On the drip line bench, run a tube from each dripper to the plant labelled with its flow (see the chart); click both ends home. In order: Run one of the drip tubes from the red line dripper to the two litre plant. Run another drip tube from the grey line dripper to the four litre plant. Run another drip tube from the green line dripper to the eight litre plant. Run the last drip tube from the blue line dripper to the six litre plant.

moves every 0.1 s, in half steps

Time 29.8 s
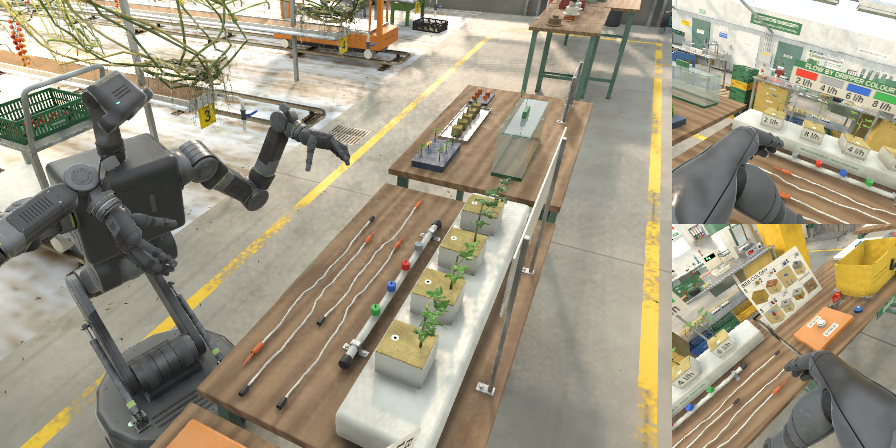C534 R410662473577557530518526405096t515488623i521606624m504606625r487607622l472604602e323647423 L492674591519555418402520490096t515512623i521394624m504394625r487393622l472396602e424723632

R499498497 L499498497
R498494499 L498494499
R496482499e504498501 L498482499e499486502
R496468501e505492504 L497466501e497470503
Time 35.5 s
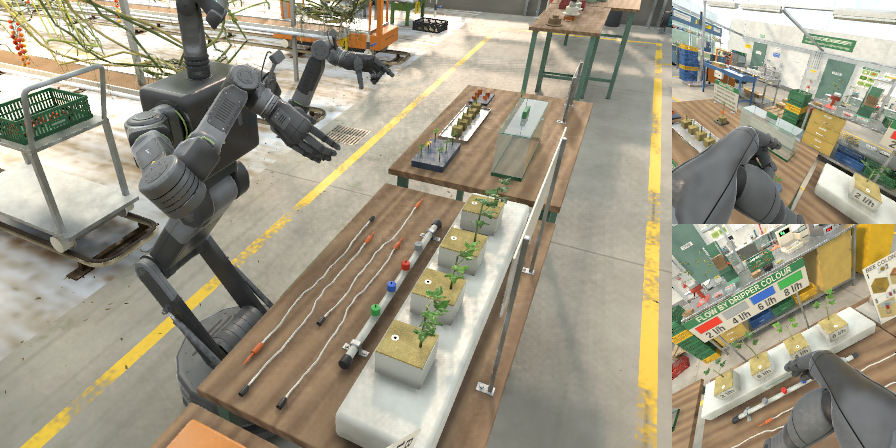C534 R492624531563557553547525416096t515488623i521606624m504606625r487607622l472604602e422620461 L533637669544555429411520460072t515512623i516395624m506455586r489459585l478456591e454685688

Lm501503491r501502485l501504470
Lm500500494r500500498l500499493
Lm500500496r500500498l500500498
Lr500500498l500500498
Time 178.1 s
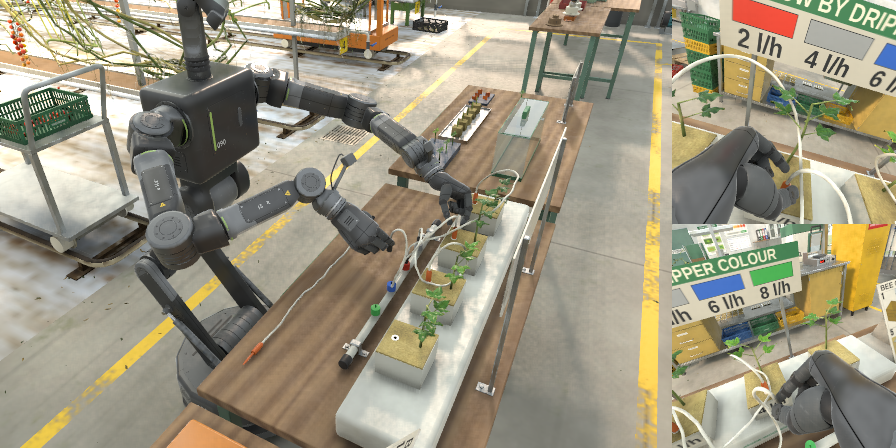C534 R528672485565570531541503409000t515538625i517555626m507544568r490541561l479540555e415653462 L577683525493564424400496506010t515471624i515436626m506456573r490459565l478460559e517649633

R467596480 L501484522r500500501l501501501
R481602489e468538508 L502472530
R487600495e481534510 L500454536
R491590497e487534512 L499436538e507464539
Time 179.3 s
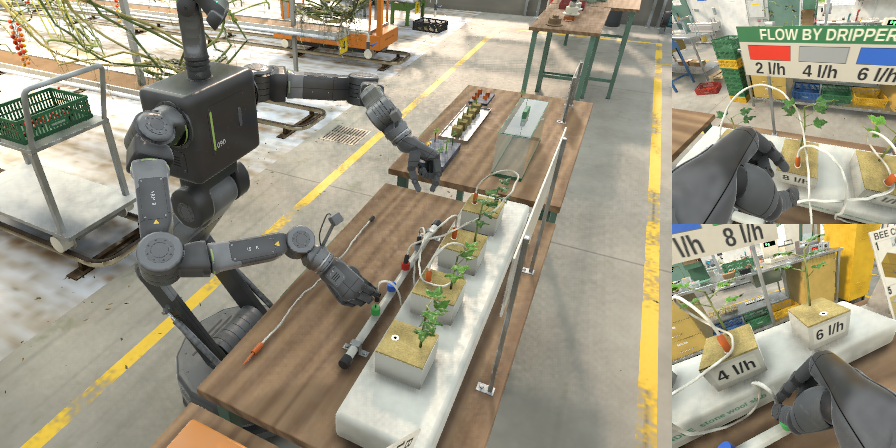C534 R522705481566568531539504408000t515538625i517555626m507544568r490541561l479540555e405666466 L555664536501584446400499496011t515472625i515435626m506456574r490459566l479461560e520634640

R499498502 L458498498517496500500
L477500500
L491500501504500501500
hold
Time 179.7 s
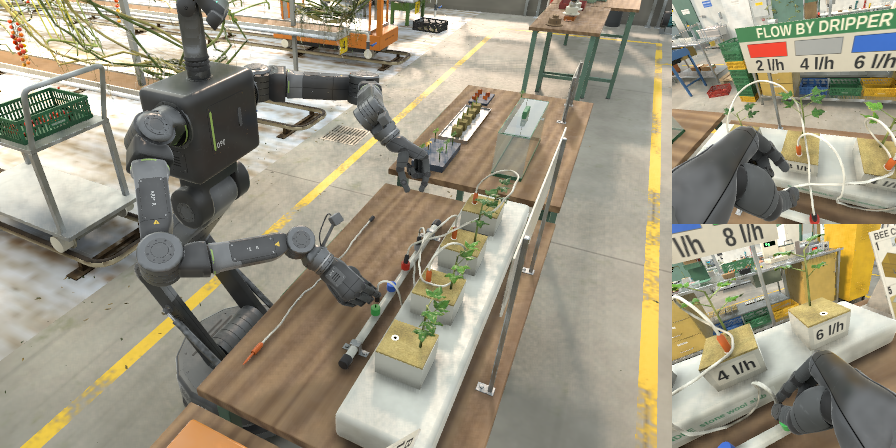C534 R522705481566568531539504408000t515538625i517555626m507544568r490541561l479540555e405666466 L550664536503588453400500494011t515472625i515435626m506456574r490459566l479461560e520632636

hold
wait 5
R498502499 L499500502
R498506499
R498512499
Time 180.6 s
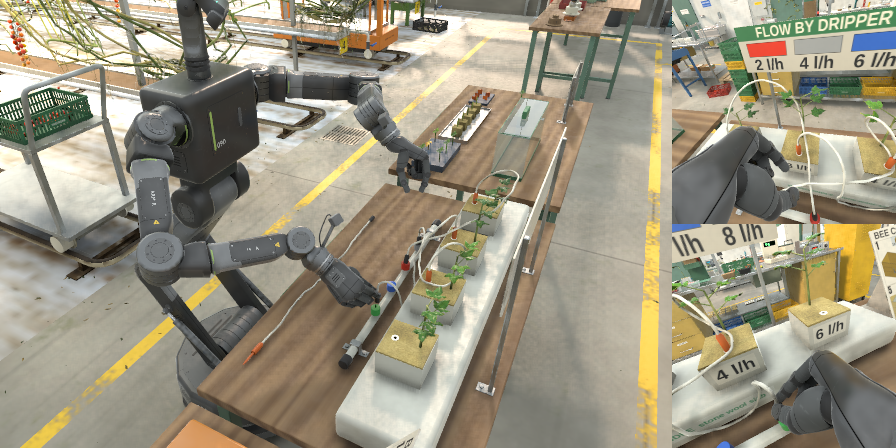C534 R522706481566568531539504408000t515538625i517555626m507544568r490541561l479540555e405666466 L550664536502588453400500494011t515472625i515435626m506456574r490459566l479461560e520632636

R498512499
R498512499
R497508501
R499504502
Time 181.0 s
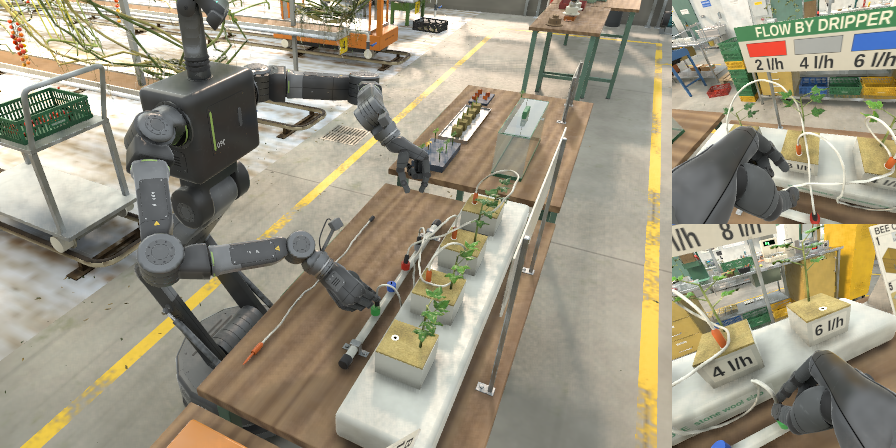C534 R522708480566568531539504408000t515538625i517555626m507544568r490541561l479540555e405668466 L550664536502588453400500494011t515472625i515435626m506456574r490459566l479461560e520632636

Rm500500499
hold
Rm500500501
Rm500500501
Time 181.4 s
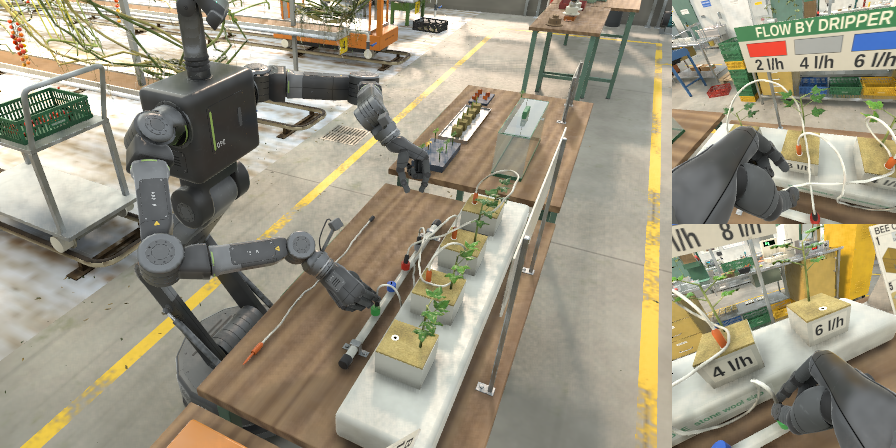C534 R522708480566568531539504408000t515538625i517555626m507544568r490541561l479540555e405668466 L550664536502588453400500494011t515472625i515435626m506456574r490459566l479461560e520632636

Rr500500501l500500501
R497502503m500500501
R497504503
R496508501
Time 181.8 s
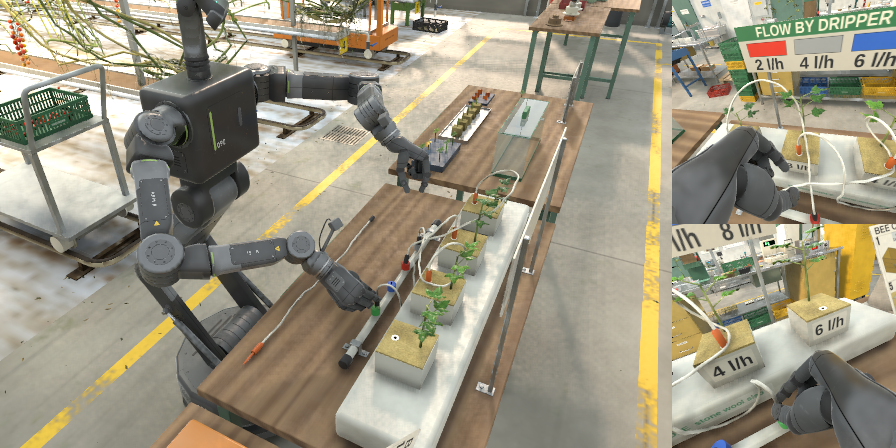C534 R522708481566568531539504408000t515538625i517555626m507544569r490541562l479540556e405668466 L550664536502588453400500494011t515472625i515435626m506456574r490459566l479461560e520632636

R496514501
R494524500
R493532502
R491538501
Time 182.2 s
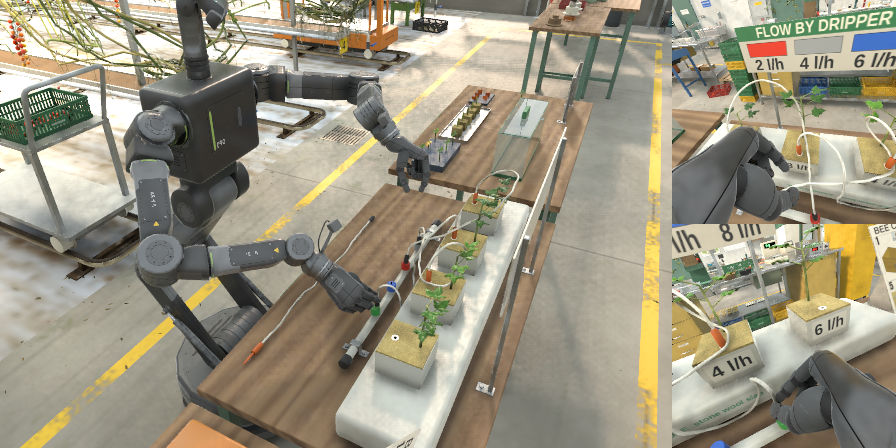C534 R522709480567567531540503408000t518538625i517555626m506544570r490541562l479540556e405669467 L550664536502588453400500494011t515472625i515435626m506456574r490459566l479461560e520632636

R490542503
R497526503
R499502502t499508497i501492497
Rt500505498i501495498
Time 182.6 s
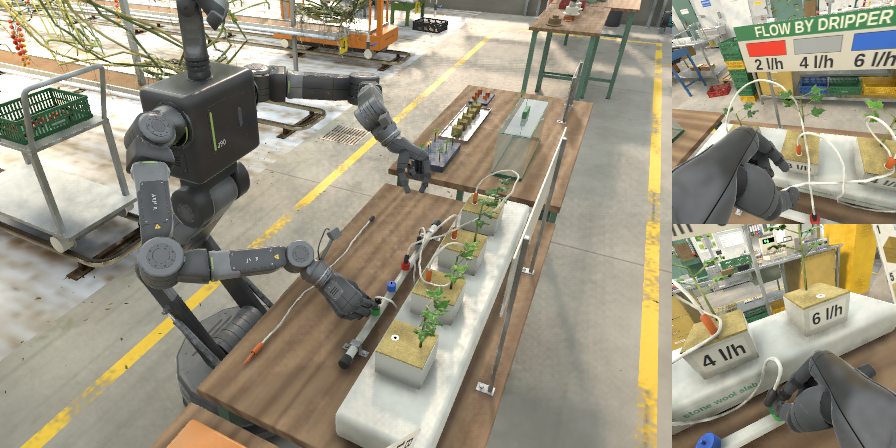C534 R521715480566568531539504408000t516542624i517550625m506544570r490541562l479540556e404671468 L550665535502588453400500495011t515472625i515435626m506456574r490459566l479461560e520632636

L497496503
hold
Rm500500499r499501499
Rl500500499
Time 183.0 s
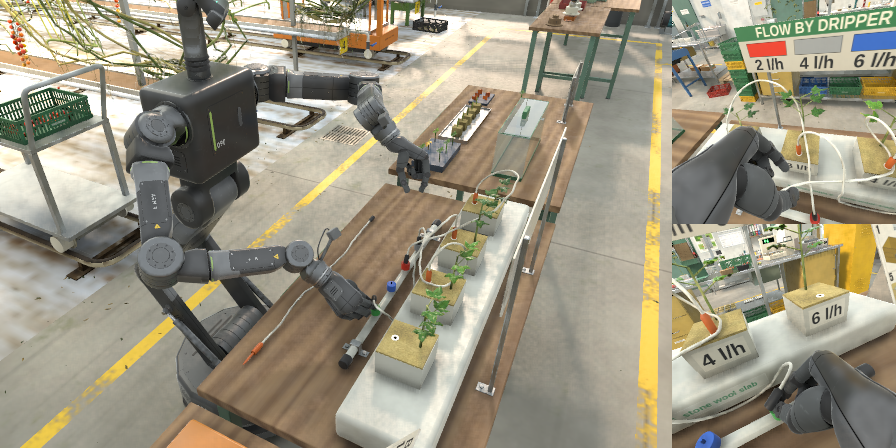C534 R521715480566568531539504408000t515541624i517552625m506544569r490541562l479540556e404671468 L550664536502588453400500494011t515472625i515435626m506456574r490459566l479461560e520632636

hold
Rm500500499r500500499
hold
hold
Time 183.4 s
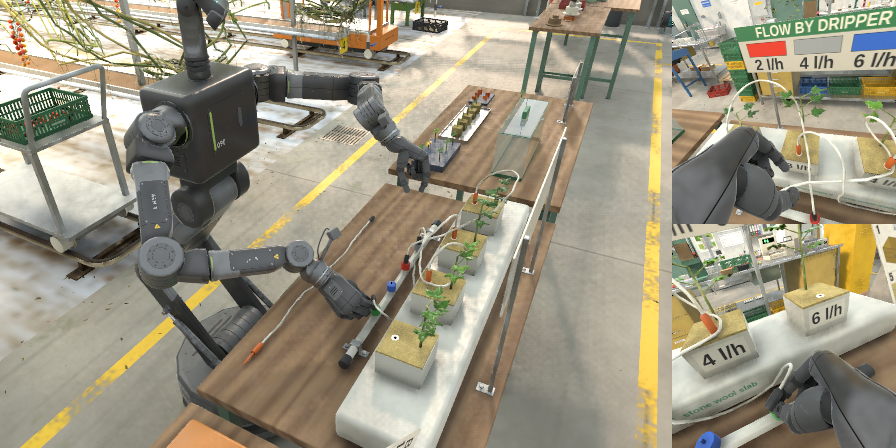C534 R521715480566568531539504408000t515541624i517552625m507544568r490541561l478540555e404671468 L550664536502588453400500494011t515472625i515435626m506456574r490459566l479461560e520632636

R501498503
hold
hold
hold
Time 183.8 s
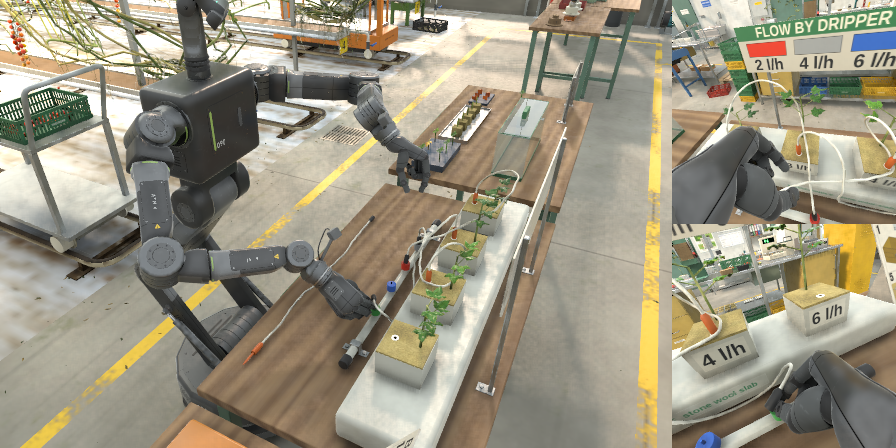C534 R521715480566568531539504408000t515542623i517551625m507544568r490541560l478540555e404671468 L550664535502588453400500494011t515472625i515435626m506456574r490459566l479461560e521632636

hold
hold
hold
R499500502
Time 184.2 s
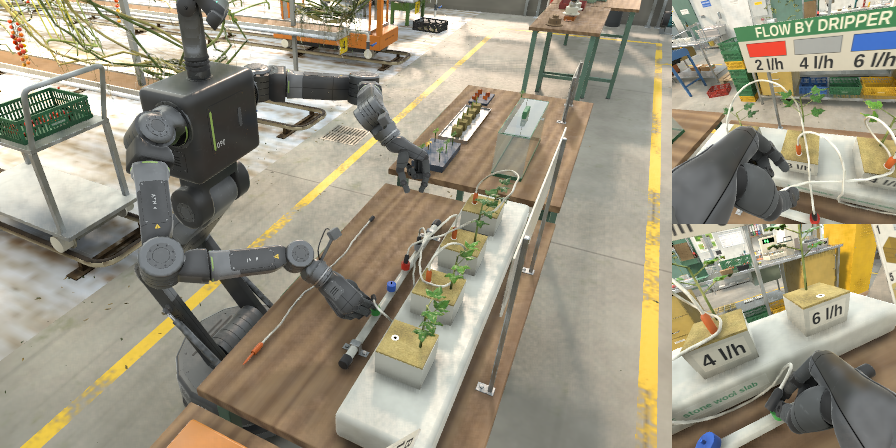C534 R521715480566568531539504408000t515543623i517551625m507544568r490541560l478540555e404671468 L550664535502588453400500494011t515472625i515435626m506456574r490459566l479461560e521632636

hold
hold
hold
R493498502
R489496500m500500501r500500501
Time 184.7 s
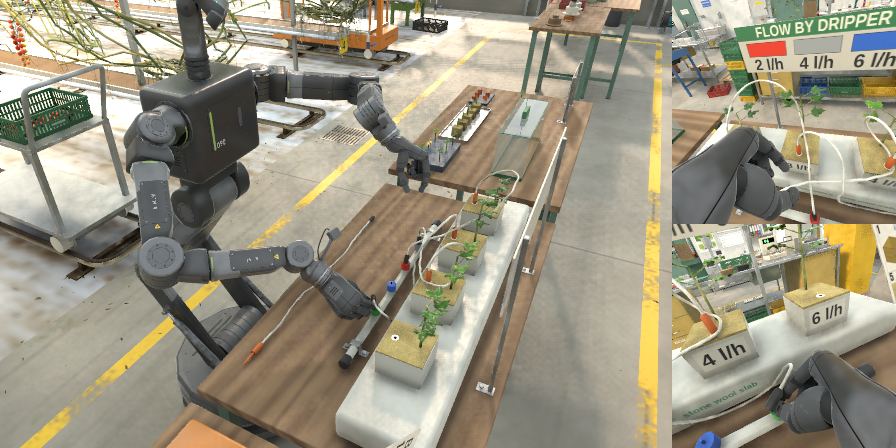C534 R521715480566568531539504408000t515543623i517551625m507544568r490541560l478540555e404671468 L550664536502588453400500494011t515472625i515435626m506456574r490459566l479461560e520632636

R482494498l501500501
R476490496e483488488
R470486494t501501500i500498499m500500502r500500501
R469484493t501493501i498507500m500500504r500500502l500499502
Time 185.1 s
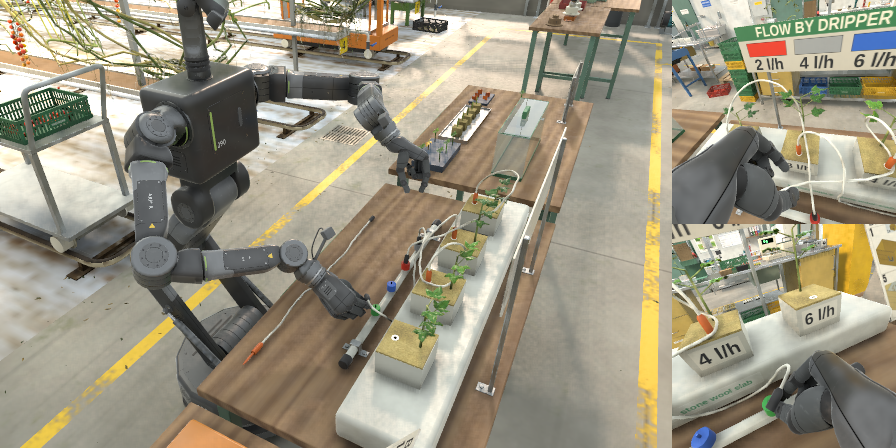C534 R517714480566568531539504408000t514541624i517552625m507544569r490541562l479540556e400669466 L550664536502588453400500494011t515472625i515435626m506456574r490459566l479461560e520633636

R469484493t501488501i498512500m500500505l500499503
R472482496i498512500r500500502l500499503
R473482497t500492500r500500502
R474482495r500500502
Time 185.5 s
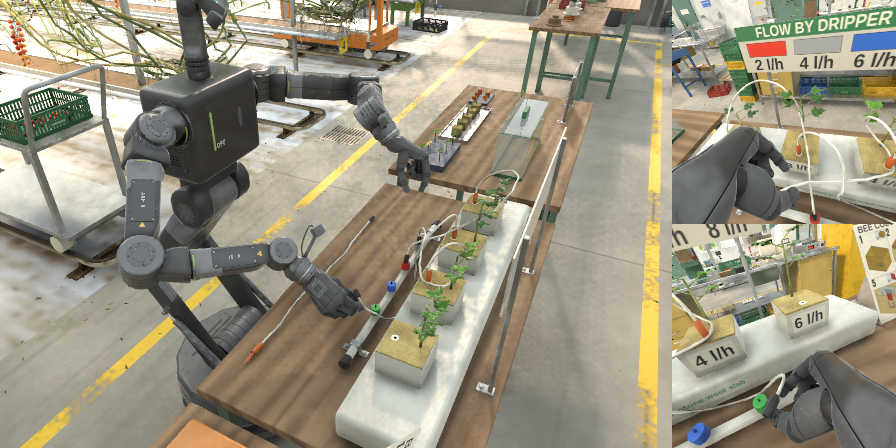C534 R511711478566568531539504408008t515530624i515564625m507544574r490541564l479539559e395667464 L550664536502588453400500494011t515472625i515435626m506456574r490459566l479461560e521632636

R476482496l500500501
R478482496r500499501
R484488498
R489492500
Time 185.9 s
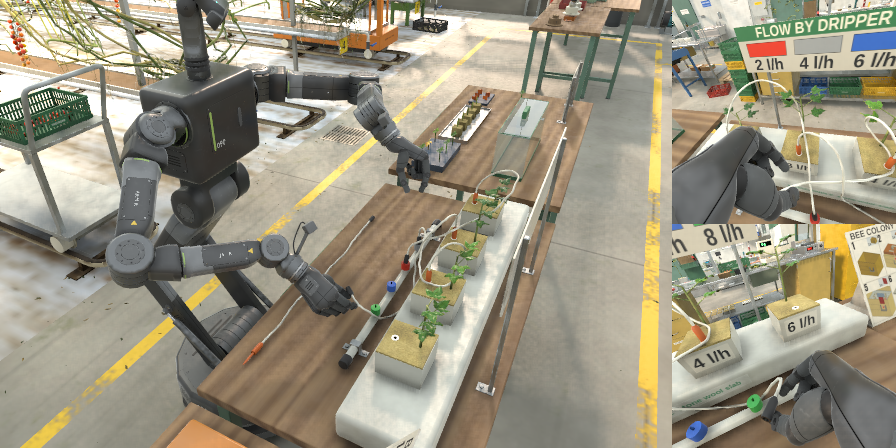C534 R507708477566568531539504408010t515529624i515565625m507544574r490540566l478539560e391664462 L550664535502588453400500494011t515472625i515435626m506456574r490459566l479461560e521632636

hold
R497496501
hold
hold
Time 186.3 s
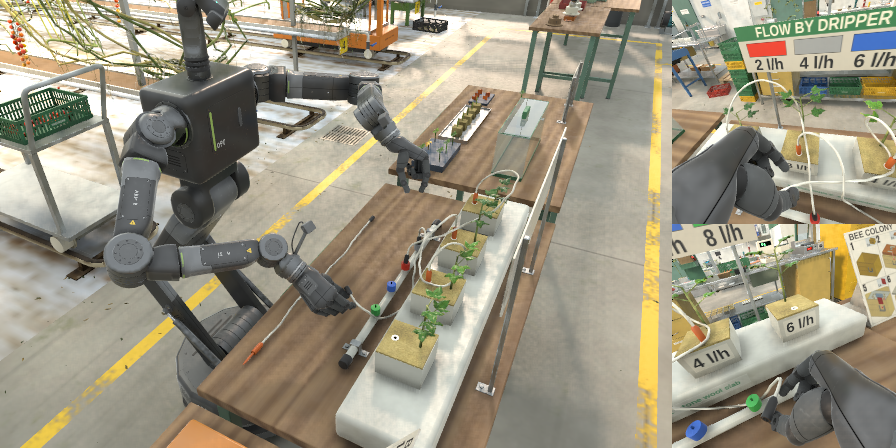C534 R506708477566568531539504408010t515529624i515565625m507544574r490540566l478539560e390664462 L550664535502588453400500494011t515472625i515435626m506456574r490459566l479461560e521632636

hold
R496500501
R489504500
R481512500
R475516498
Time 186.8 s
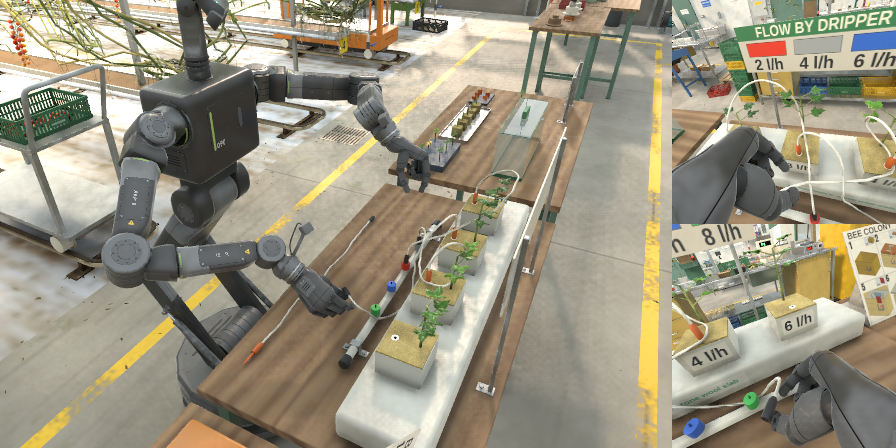C534 R505709477566568531539504408010t515529624i515565625m507544574r490540566l478539560e389664462 L550664535502588453400500494011t515472625i515435626m506456574r490459566l479461560e521632636

R470522496
R470522496
R469522491
R473520486e478492496
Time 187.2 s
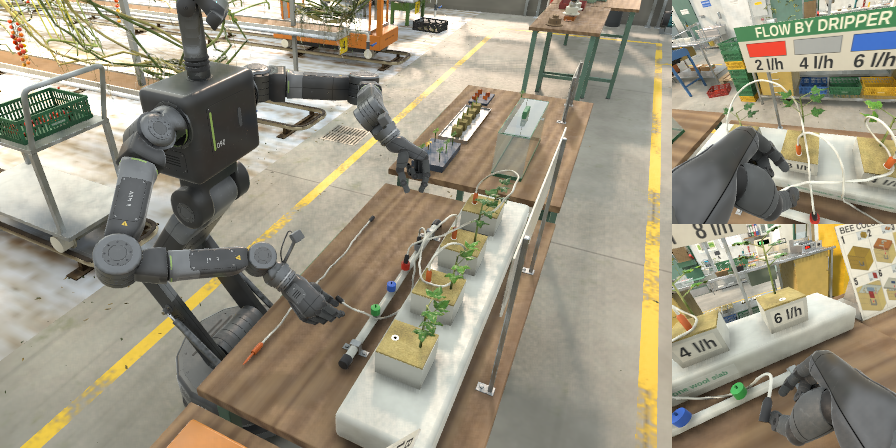C534 R499714475566568531539504408010t515529624i515565625m507544574r490540566l478539560e383664462 L550664535502588453400500494011t515472625i515435626m506456574r490459566l479461560e521632636

R473522482
R474522482
R478520486
R481514487
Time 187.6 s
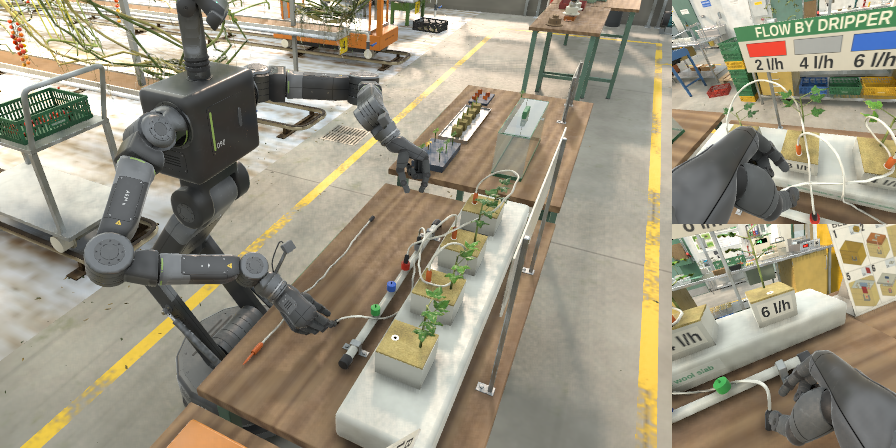C534 R494718472566568531539504408010t515529624i515565625m507544574r490540566l478539560e379663462 L550664535502588453400500494011t515472625i515435626m506456574r490459566l479461560e521633636

R488508492
hold
hold
R499498502
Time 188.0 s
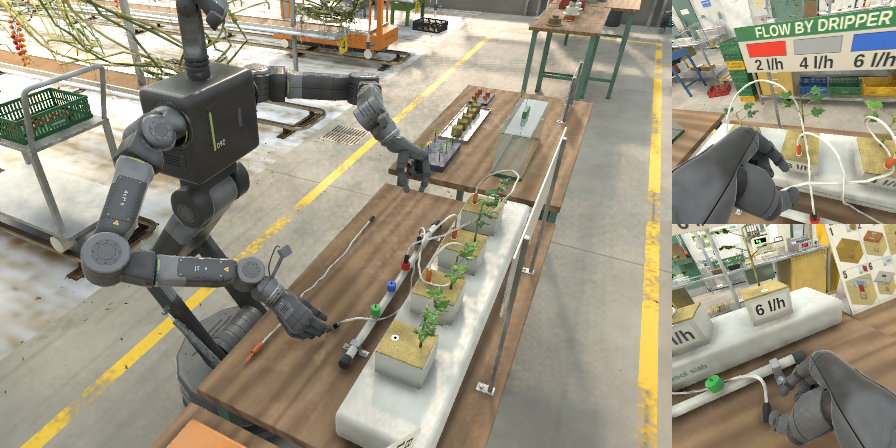C534 R493720470566568531539504408010t515529624i515565625m507544574r490540566l478539560e378663462 L550664535502588453400500494011t515472625i515435626m506456574r490459566l479461560e521633636

hold
hold
hold
hold
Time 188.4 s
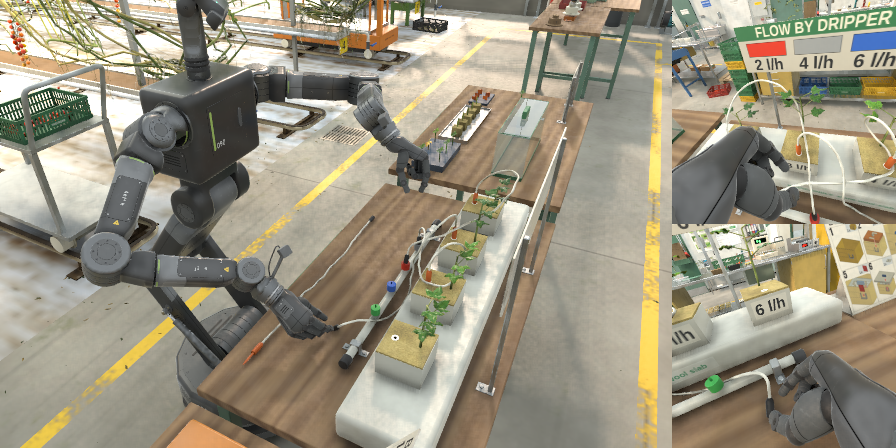C534 R493720470566568531539504408010t515529624i515565625m507544574r490540566l478539560e378663462 L550664535502588453400500494011t515472625i515435626m506456574r490459566l479461560e521633636

hold
hold
hold
hold
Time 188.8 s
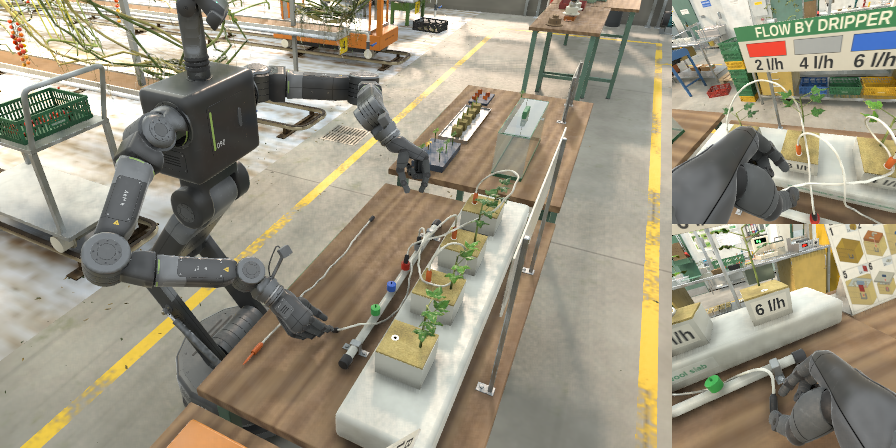C534 R493720470566568531539504408010t515529624i515565625m507544574r490540566l478539560e378663462 L550664535502588453400500494011t515472625i515435626m506456574r490459566l479461560e521633636

hold
hold
hold
hold
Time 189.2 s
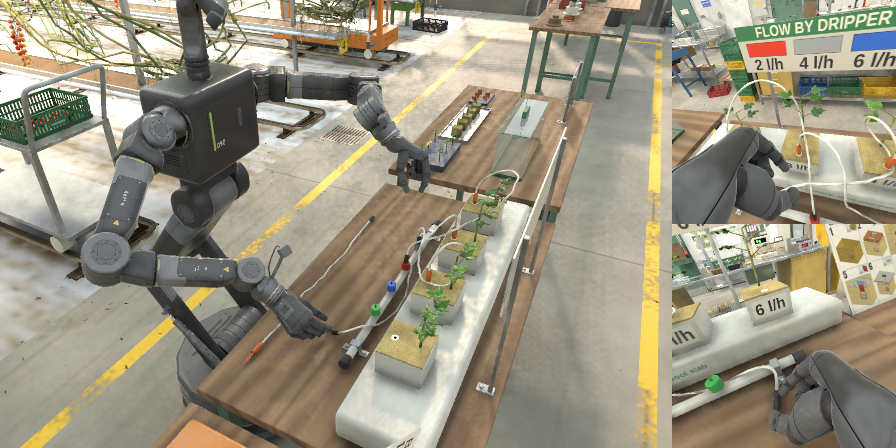C534 R493720470566568531539504408010t515529624i515565625m507544574r490540566l478539560e378663462 L550664535502588453400500494011t515472625i515435626m506456574r490459566l479461560e521633636

hold
hold
hold
hold
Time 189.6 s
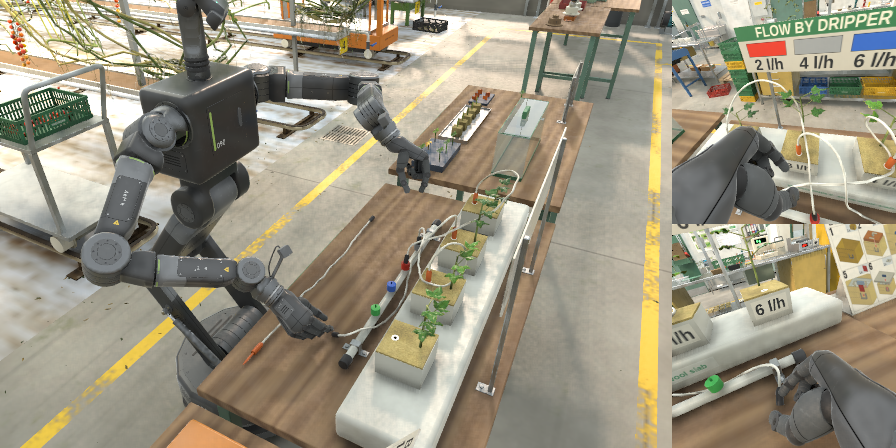C534 R493720470566568531539504408010t515529624i515565625m507544574r490540566l478539560e378663462 L550664535502588453400500494011t515472625i515435626m506456574r490459566l479461560e521633636

hold
hold
hold
hold
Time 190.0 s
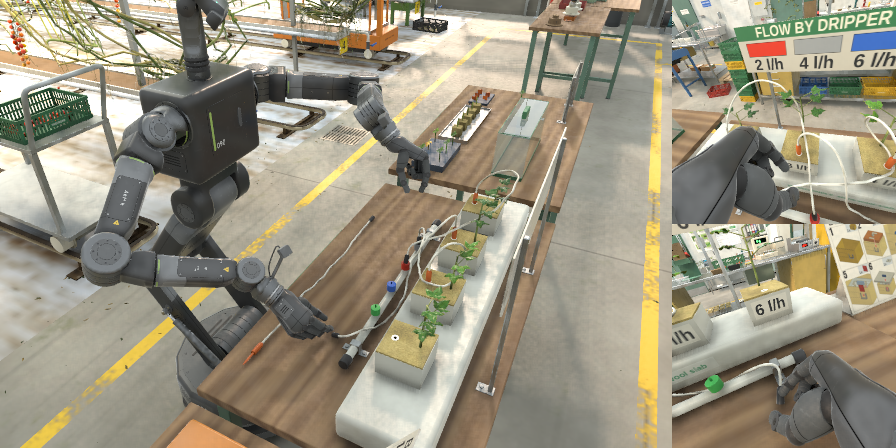C534 R493720470566568531539504408010t515529624i515565625m507544574r490540566l478539560e378663462 L550664535502588453400500494011t515472625i515435626m506456574r490459566l479461560e521633636

hold
hold
hold
hold
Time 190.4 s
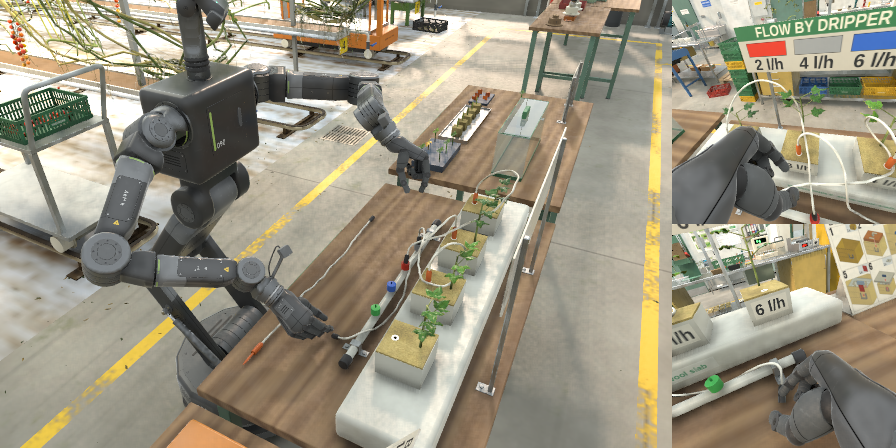C534 R493720470566568531539504408010t515529624i515565625m507544574r490540566l478539560e378663462 L550664535502588453400500494011t515472625i515435626m506456574r490459566l479461560e521633636

hold
hold
R499490502500502500500t500502500i500499500
R499484502501502503500t500504499i500497499
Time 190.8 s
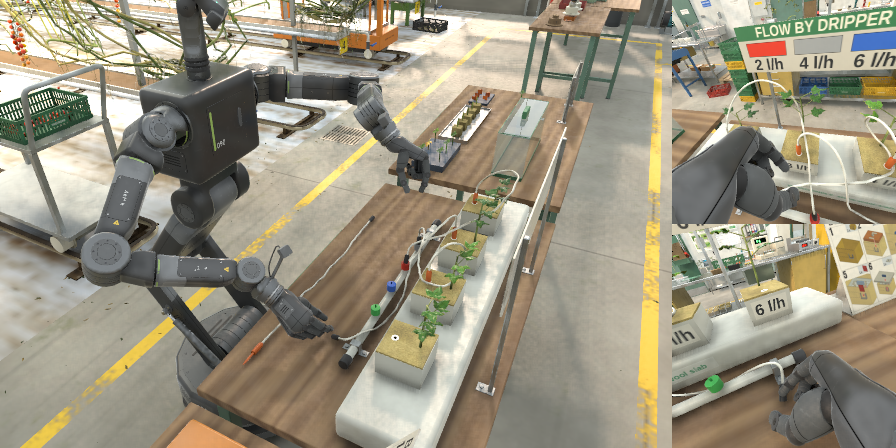C534 R493719470566568531539504408010t515529624i515564625m507544574r490540566l478539560e378663462 L550664535502588453400500494011t515472625i515435626m506456574r490459566l479461560e521633636

R499478497504506508500t501513497i502488497m500500498r500500498l501501498
R499478496508508513500t500502500i500498500m499500500r500500501l501500500
R501484492513514522500t501509497i501491497m500500498r500500499l500500499
R502490488518518528500t500494502i499506502m500500501r500500501l500500501
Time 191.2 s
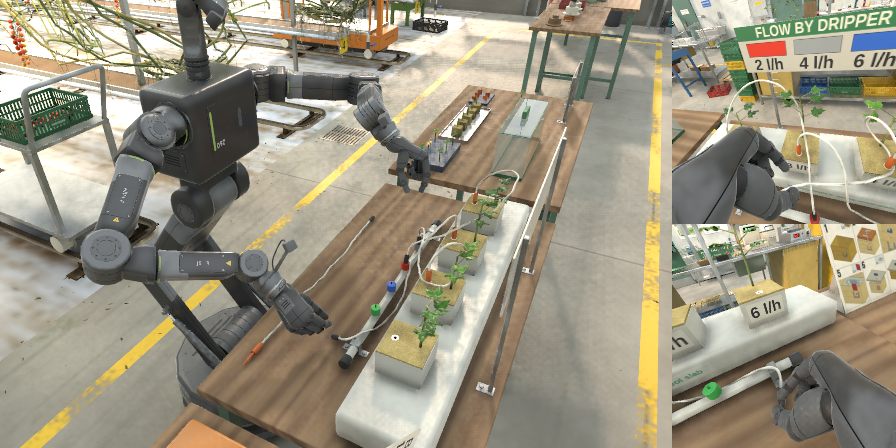C534 R493716469562572531533512406000t515536623i516558624m506544573r490540566l479539559e380660460 L550664535502588453400500494011t515472625i515435626m506456574r490459566l479461560e521633636

R504492489519520530500
R504492489518518532500e543484492
R504492489518518532500e547484493
R503494486518520532500
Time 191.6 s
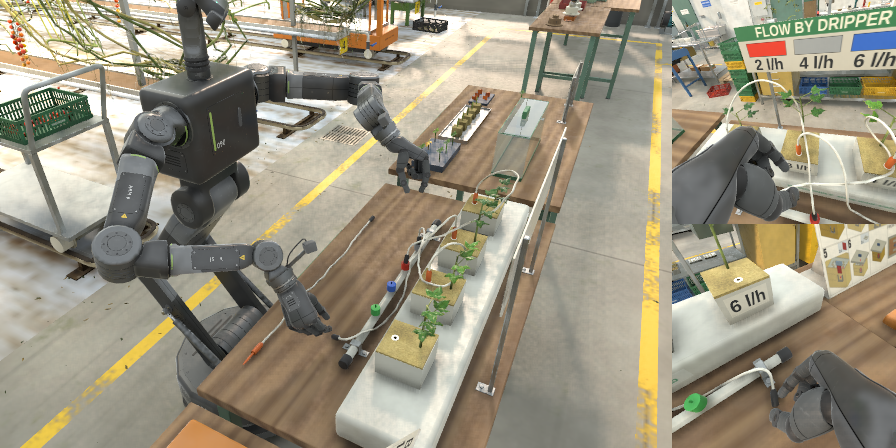C534 R493716466550580533516529406007t515531624i515562625m506544574r490540566l479539560e388657459 L550664535502588453400500494011t515472625i515435626m506456574r490459566l479461560e521633636

R503494486520520533500
R503494486520520533500
R505494487520520533500
R505494487518520532500
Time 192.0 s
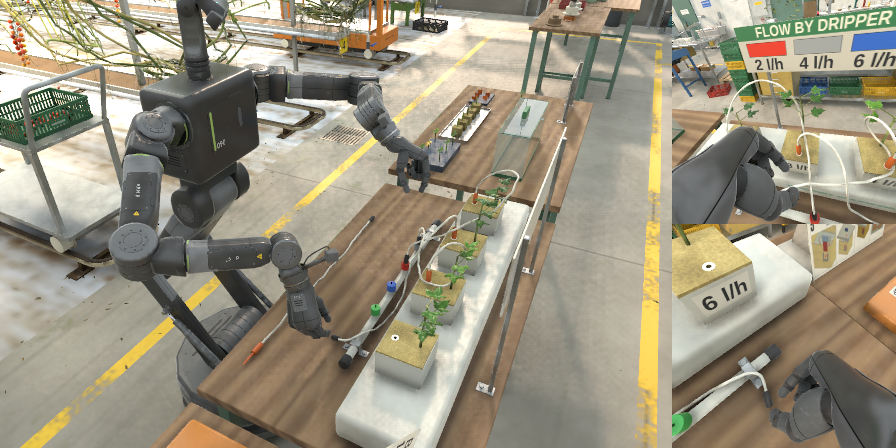C534 R493715463537584539495544410007t515531625i515562625m506544574r490540566l479539560e398656459 L550664535502588453400500494011t515472625i515435626m506456574r490459566l479461560e521633636

R505498487518520532500
R506502489518520532500
R508510494518520532500
R511514498519520530500
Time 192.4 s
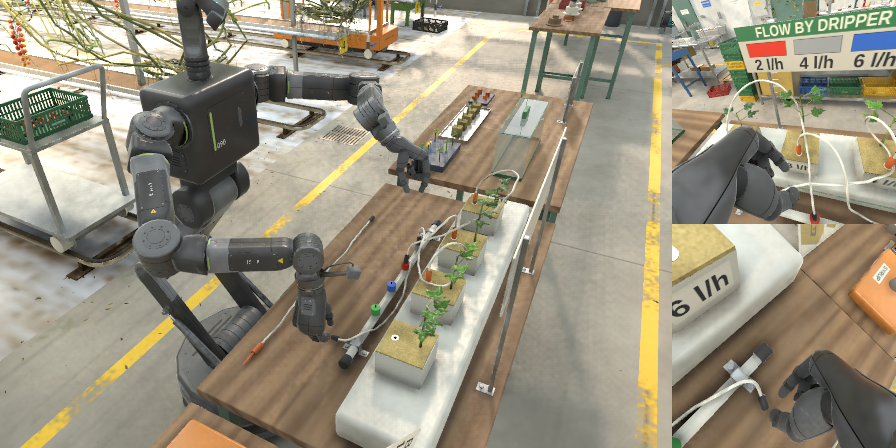C534 R494716461524586546473551419007t515531625i515562625m506544574r490540566l479539560e410656462 L550664535502588453400500494011t515472625i515435626m506456574r490459566l479461560e521633636

R511518500518518528500
R508516501513516522500
R504510501507510515500
R502504501
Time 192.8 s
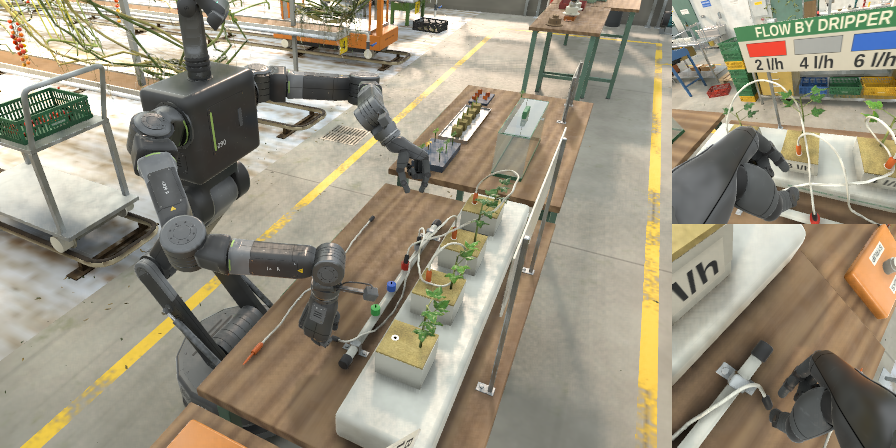C534 R496720461516584552456554428007t515531625i515562625m506544574r490540566l479539560e421656467 L550664535502588453400500494011t515472625i515435626m506456574r490459566l479461560e521633636

hold
R497498501500500500500
hold
hold
R500498500
